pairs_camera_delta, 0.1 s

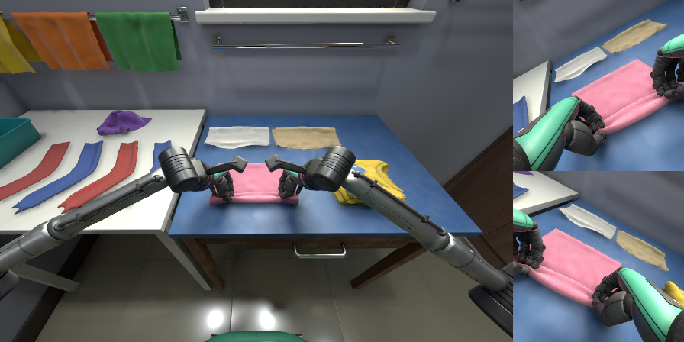R 76 70 523, -23 74 63, 0 -65 76, 0, tips 16 45 119, 20 58 124, 4 59 124, -12 59 121, -28 61 110. L -78 72 522, 22 74 63, 0 65 -76, 4, tips 16 -40 122, 21 -58 124, 4 -60 124, -12 -58 121, -27 -60 109. Base. Head 0 33. Camera 1205, 0 -69 -72

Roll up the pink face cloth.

R: position x=+0 y=-4 z=+3 rotation rx=-8.5 ry=+0.0 rz=+0.0 thumb thumb_x=+1 thumb_y=+3 thumb_z=-1 index index_x=+0 index_y=-6 index_z=-1 middle middle_x=+0 middle_y=-2 middle_z=+0 ring ring_x=+0 ring_y=-2 ring_z=+0 little little_x=+0 little_y=-2 little_z=+0 | L: position x=+0 y=-5 z=+2 rotation rx=-8.7 ry=+0.0 rz=-0.1 grip=-4 thumb thumb_x=-1 thumb_y=-2 thumb_z=-1 index index_x=+0 index_y=+2 index_z=+0 middle middle_x=+0 middle_y=+3 middle_z=-1 ring ring_x=+0 ring_y=+2 ring_z=+0 little little_x=+0 little_y=+2 little_z=+0 | base forward=+0 left=+0 turn_left=+0.0
